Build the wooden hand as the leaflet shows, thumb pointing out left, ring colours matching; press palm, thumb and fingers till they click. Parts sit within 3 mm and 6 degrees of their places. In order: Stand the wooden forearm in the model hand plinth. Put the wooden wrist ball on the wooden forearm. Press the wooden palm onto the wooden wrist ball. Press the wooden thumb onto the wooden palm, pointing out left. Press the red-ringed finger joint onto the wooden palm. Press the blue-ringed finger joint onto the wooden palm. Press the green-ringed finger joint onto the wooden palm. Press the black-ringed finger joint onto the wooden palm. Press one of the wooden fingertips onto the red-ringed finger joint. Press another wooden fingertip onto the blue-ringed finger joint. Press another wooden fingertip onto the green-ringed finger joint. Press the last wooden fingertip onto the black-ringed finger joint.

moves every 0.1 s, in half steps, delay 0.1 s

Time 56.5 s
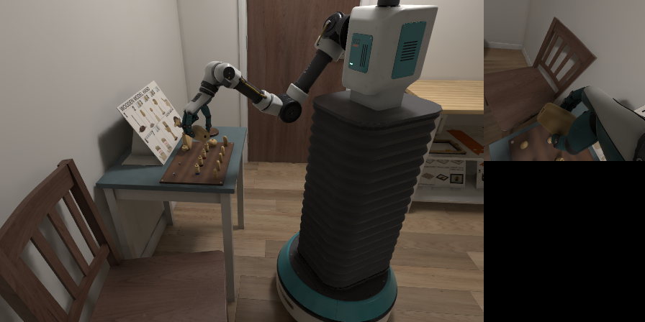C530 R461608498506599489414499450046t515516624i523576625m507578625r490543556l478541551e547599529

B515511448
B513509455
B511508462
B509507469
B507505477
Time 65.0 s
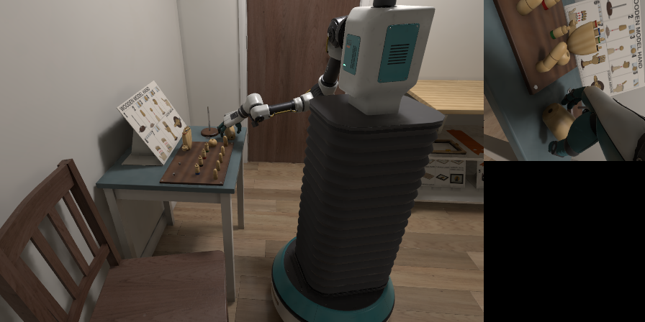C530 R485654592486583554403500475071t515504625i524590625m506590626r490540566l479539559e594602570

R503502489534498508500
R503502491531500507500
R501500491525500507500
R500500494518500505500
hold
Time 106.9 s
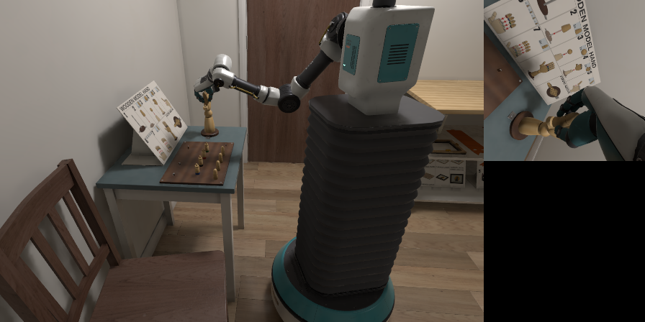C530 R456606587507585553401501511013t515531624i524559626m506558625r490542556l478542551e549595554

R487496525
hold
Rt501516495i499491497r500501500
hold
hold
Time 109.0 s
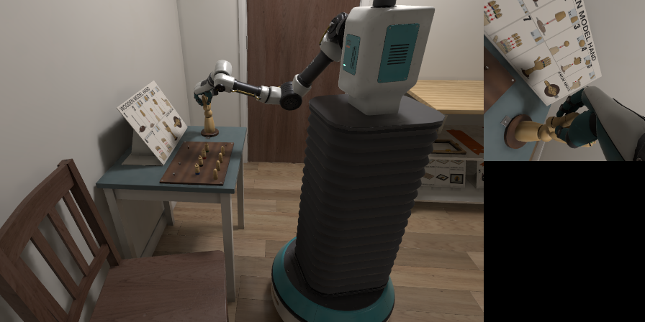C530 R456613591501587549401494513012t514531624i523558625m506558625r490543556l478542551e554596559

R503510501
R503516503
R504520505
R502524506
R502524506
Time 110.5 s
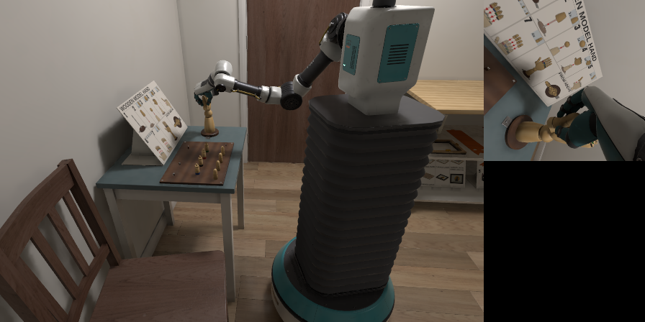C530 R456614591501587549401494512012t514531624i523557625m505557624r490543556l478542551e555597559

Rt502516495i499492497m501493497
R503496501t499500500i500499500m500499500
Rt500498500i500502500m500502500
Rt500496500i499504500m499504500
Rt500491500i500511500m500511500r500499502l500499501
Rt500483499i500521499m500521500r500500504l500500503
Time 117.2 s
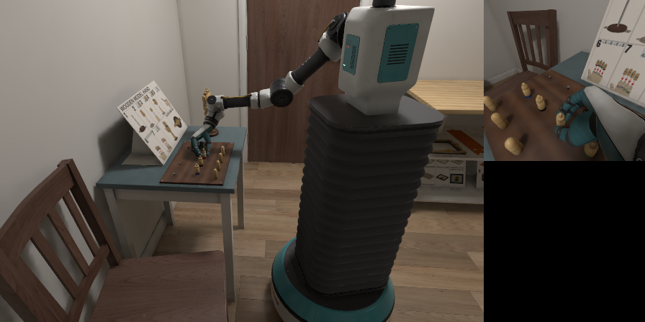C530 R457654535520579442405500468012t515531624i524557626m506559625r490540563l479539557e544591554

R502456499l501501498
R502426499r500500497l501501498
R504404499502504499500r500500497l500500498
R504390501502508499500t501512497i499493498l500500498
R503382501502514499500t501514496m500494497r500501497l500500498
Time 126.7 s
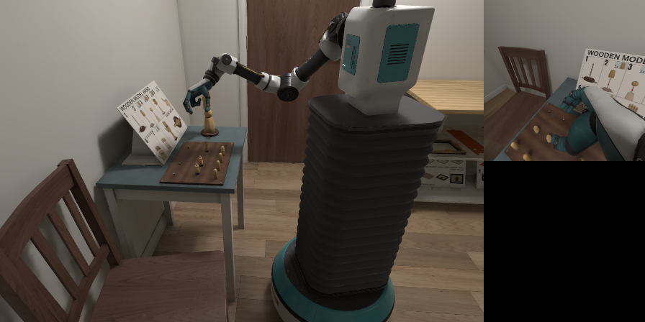C530 R456608533512577437402501482049t515514624i523579625m506579625r490540566l479539560e552592566

R491596430496484501500
R491596431498484501500
R491594431497486499500
R491596431497486499500
R493586437496486501500
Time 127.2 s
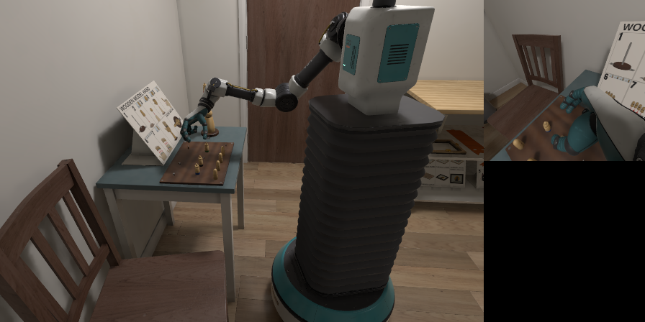C530 R454631517521575437405501470049t515514624i523579625m506579625r490540566l479539560e547596548

R495570449498488501500
R498546465498492501500
R499520484
R501502496501500502500
hold
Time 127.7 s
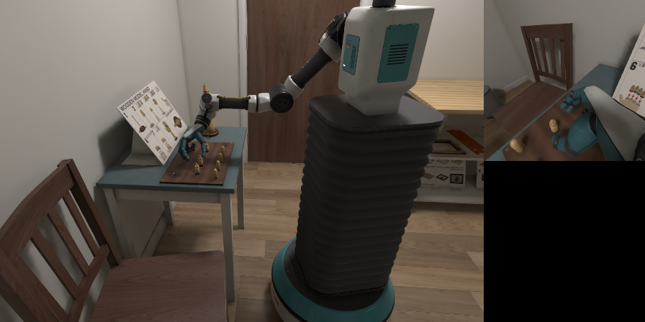C530 R453642509524574437407500464049t515514624i523579625m506579625r490540566l479539560e542593542

hold
hold
hold
R505512488t500505500i500495500m500495500
R506526479
R508540472t500505500
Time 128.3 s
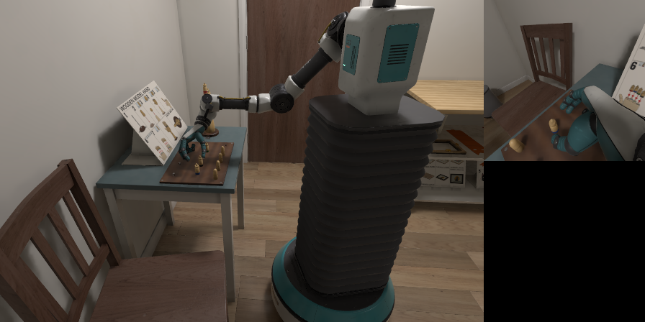C530 R454645508524574437407500464043t515518624i523575625m506575625r490540566l479539560e542594541

R506542471t500504500i500495500m500495500
R506540473t500503500
R506534477t500503500i500496500m500496500
R504518486t500503500i500496500m500495500
R504506492t500503500i500496500
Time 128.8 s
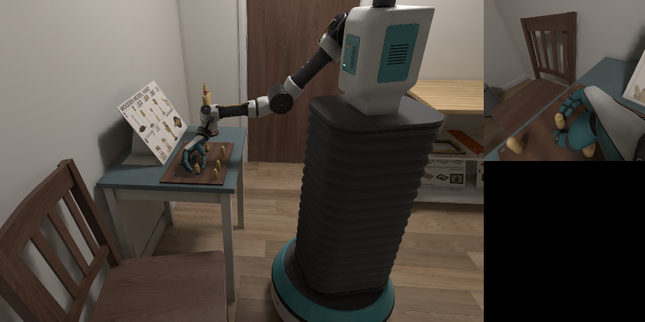C530 R455654502524574437407500464032t515522624i523569625m506569625r490540566l479539560e540593536

Rt500504500i500496500m500496500
Ri500495500m500495500
Rt500504500i500495500
Rt500504500i500495500m500495500
Rt500504500i500495500m500495500
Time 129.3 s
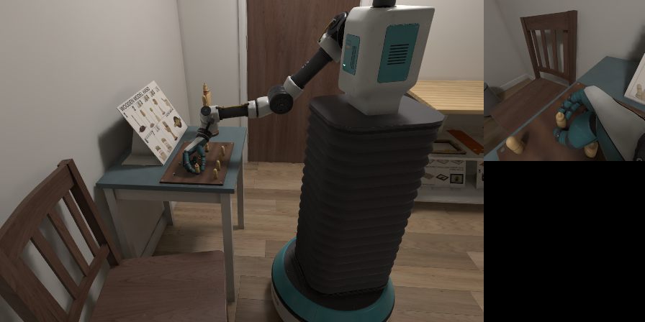C530 R455654502524574437407500464020t515527624i524562625m506562625r490540566l479539560e541593536

Rt500504500i500495500m500495500
Rt500504500i500495500m500495500
Rt499499500i500495500m500501500
Rt500503499i500498499m500498499
R504498499502500499500t501510497i499497498m500495497r500501498l500500498
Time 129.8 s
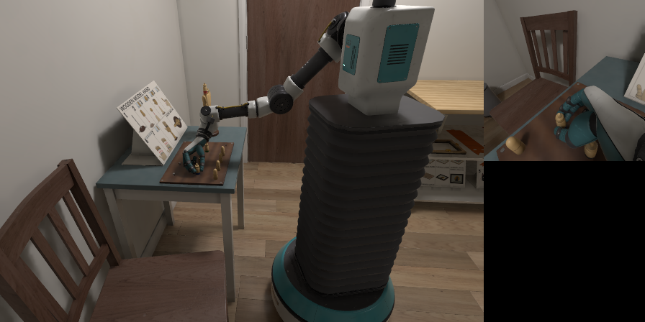C530 R454654502524574437407500464015t515529624i524557626m506560626r490540566l479539560e541593536

Rt501516495i499495497m500492496r500500497
Rt501514496m500493497l501500497
R502496499i499494498r500500497
R502482499r500500497l501501497
R502456499m499493497
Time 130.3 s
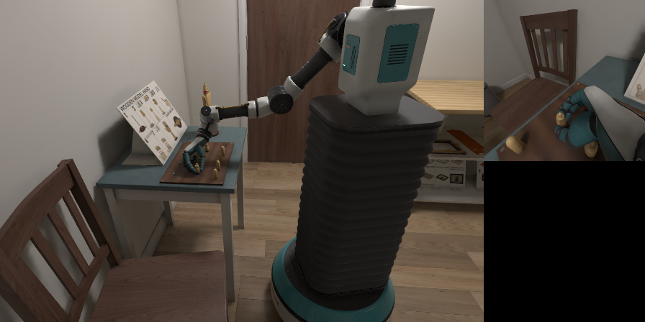C530 R455653502524574438407500464012t516531624i524557625m507559625r490540562l479539556e541593536

R502426499500502500500t501513496r500500497l500500498
R502402499500504500500t501514496i498494498l500500498
R504390501500508500500i498493498m499492497r500501497l500500498
R503382501500512500500l500501498
R503378503502516499500
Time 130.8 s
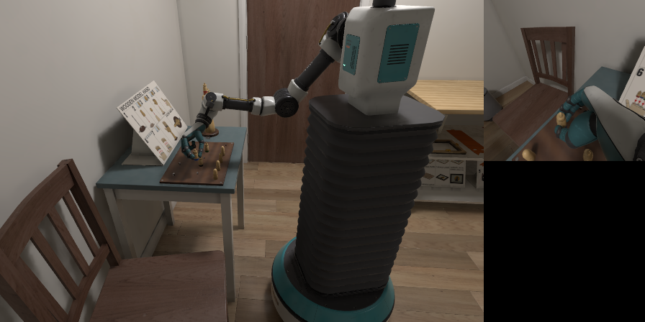C530 R455632503521575437405500469012t516531624i523557625m506558625r490541558l479540553e548598539

R503376503502518499500
R503376503502518499500m500493497r499501499l500501498
R503376503503518501500
R503378510503518501500
R504380520502518499500r500501499
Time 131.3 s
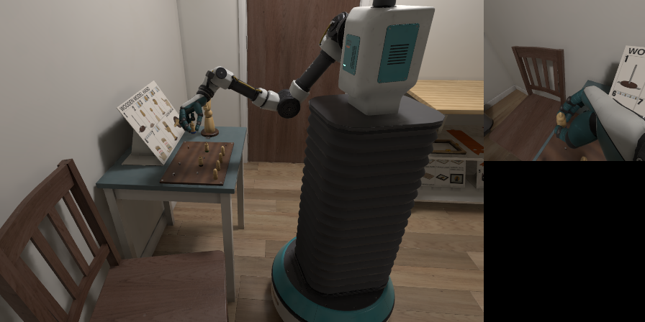C530 R454603504510576436401500484012t516531624i523557625m506558625r490542557l478542551e548598539

R502390539502518499500
R503404562502520499500
R503430583502518499500
R505452597502516499500
R503472606502512499500
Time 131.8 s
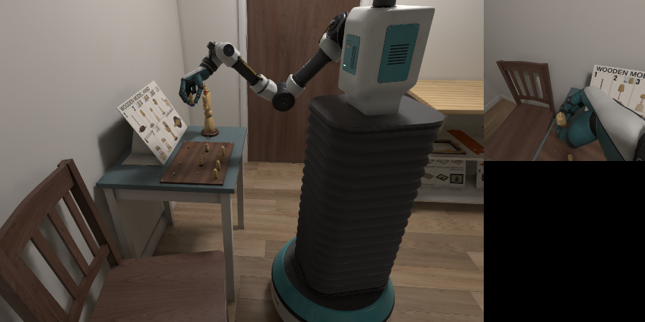C530 R454584520501577437400501500012t516531624i523557625m506558625r490542556l478542551e545592553

R504488608502510499500
R504494608501510502500
R504496608501510502500
R504496608501510502500
R504496608502510499500
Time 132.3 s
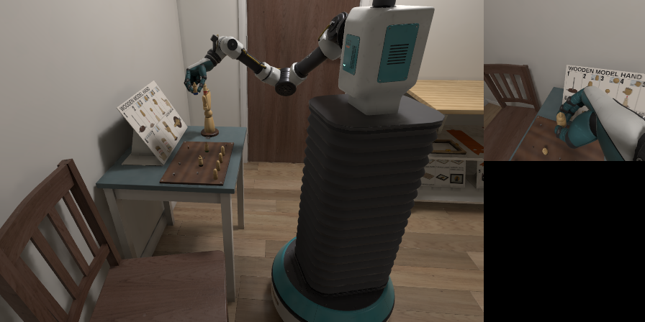C530 R454583546495578437400500508012t516531624i523557625m506558625r490542556l478542551e553583579

R504496608502510499500
R505494610502510499500
R505496610502510499500
R504496608503510501500
R504496608503510501500
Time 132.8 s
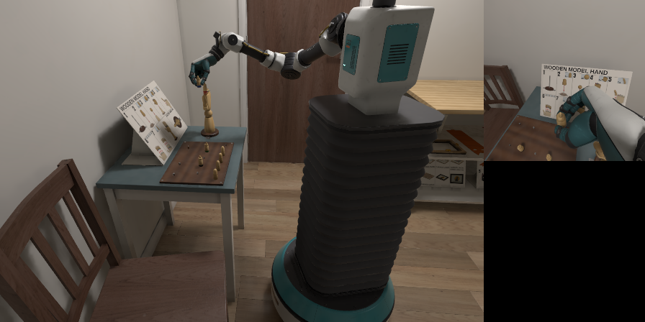C530 R454583573491579439401501516012t516531624i523557625m506558625r490542556l478542551e561570595

R505496610503510501500
R505496610502512499500
R502496608500512500500
R503496597500510500500
R505496582502508499500t500514496r500501500
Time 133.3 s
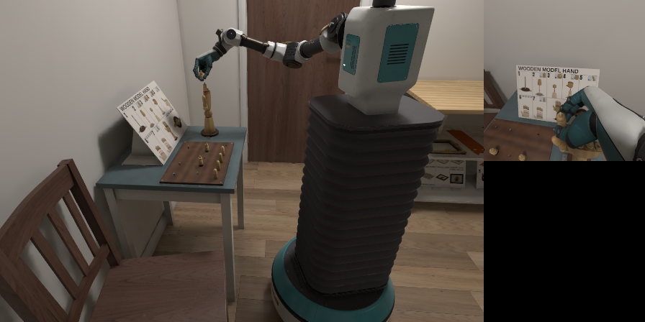C530 R454583599485579440403500525012t516531624i523557625m506558625r490542556l478542551e562561600

R504496553
R503496524
hold
hold
R512520492503500501500
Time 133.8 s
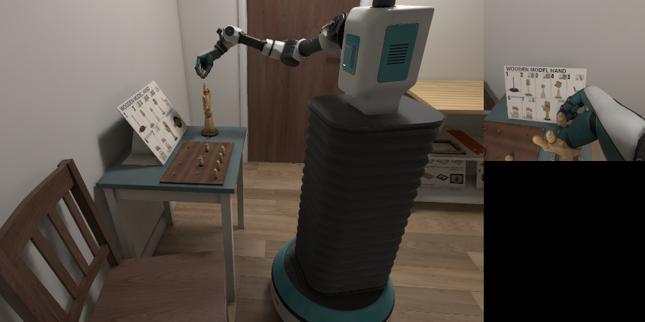C530 R454582606484580442404501526012t515531624i523557625m506558625r490543556l478542551e560559600

R519542488503500503500
R522554489
R514546491
R507536496
R503526495
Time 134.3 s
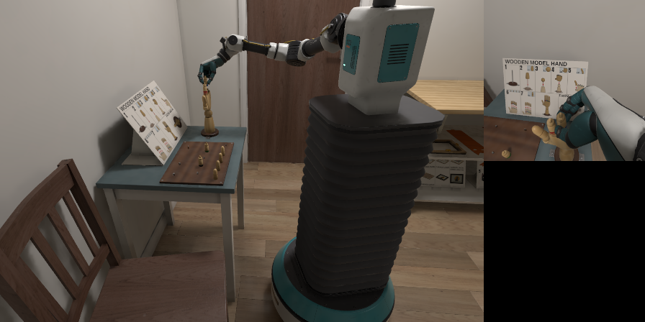C530 R457593605483580442404499526012t515531624i523557625m506558625r490543556l478542551e566561602

R501516496
R501512496
hold
hold
hold
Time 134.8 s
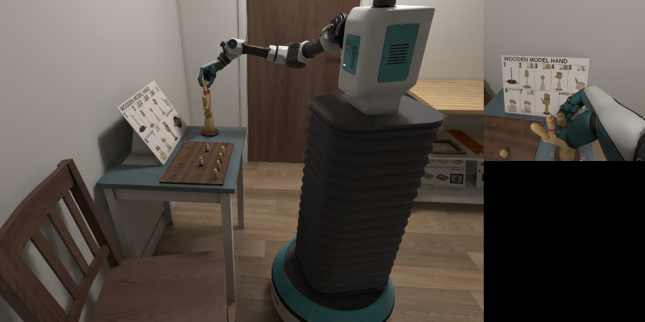C530 R457596605483580443404498527012t516531624i523557625m506558625r490543556l478542551e566562601

R503506497t499517495i499492497m500492497
R503508497497500499500t501527490i498487495m500487494l500500501
R503512497t501528488i498486494
R503516495t501529488i497485494m499485493
R501520491i497486494
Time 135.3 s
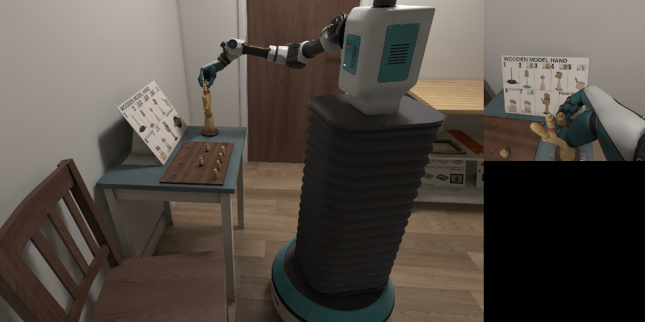C530 R457596605483579442404498527010t516532624i525556625m507559625r490543556l478542551e566563601

R501522491
hold
hold
R503504495
R503496497
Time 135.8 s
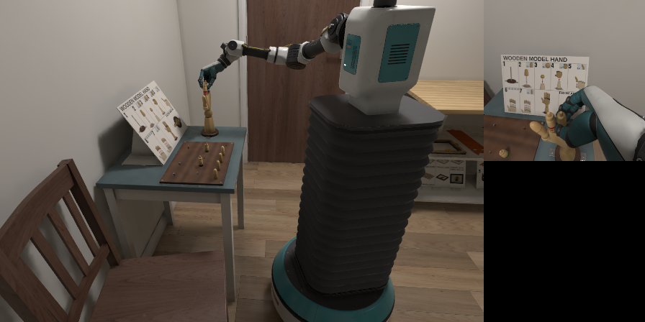C530 R457598605483579442404498527010t517533623i525557625m506559625r490543556l478542551e566563600

R502492499
R504490499
R504490499
hold
hold
Rt500514495i498493497m499492496
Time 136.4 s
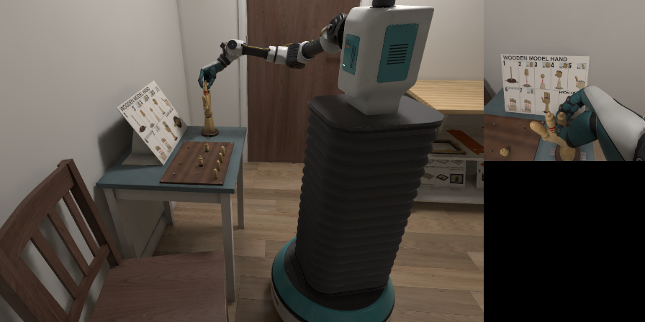C530 R457597605484580442404499527010t516533624i525556625m506559625r490543556l478542551e566563601

Rt501500500i500500501m500499500
Rt500498500i500502500m500502500
Rt500496500i500504500m501504500
Rt500491500i500513500m500511500r500499502l500500501
Rt499482500i501520499m500520499r500498505l500500503
Rt499487500i499518499m500516499r500499504l501498505
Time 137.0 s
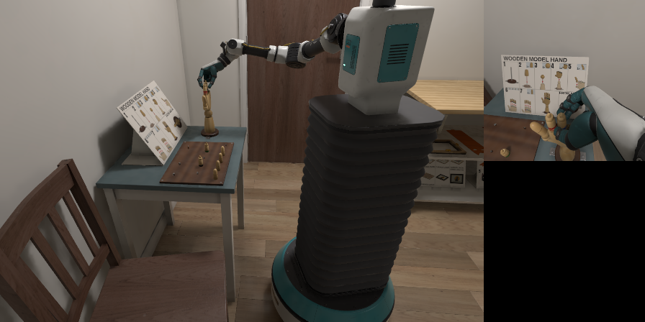C530 R457596605483579442404499527032t516523624i525569626m506570626r490542558l478542552e566562601

R501496497i499510499m500508499r500497504l501499503
Ri498503500m500501500r500498504l501498504
Ri499500501
Rl501499503
Rr500500502l500500502
R503482497
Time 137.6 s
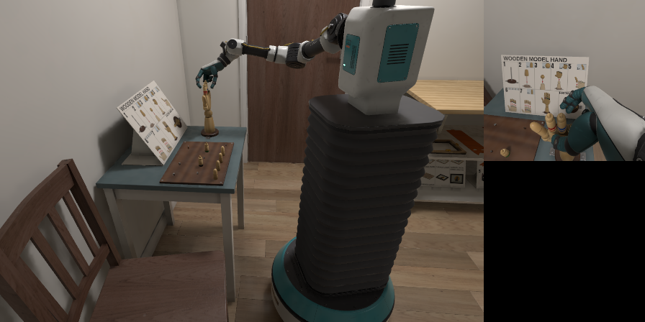C530 R457596605483579442404499527049t515515624i524579626m506579625r490540564l479539558e566562601

R503454497l500500501
R505434482r500501501
R509430453
R515448420498500501500
R519470393
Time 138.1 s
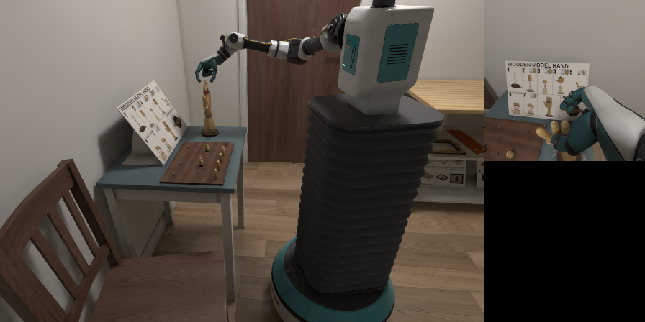C530 R458586600483580442404499527049t515515624i524579626m506579625r490540566l479539560e570555605

R521492380496498501500
R520502375496496501500
R518514377
R516532384496498501500
R513558402494498500500
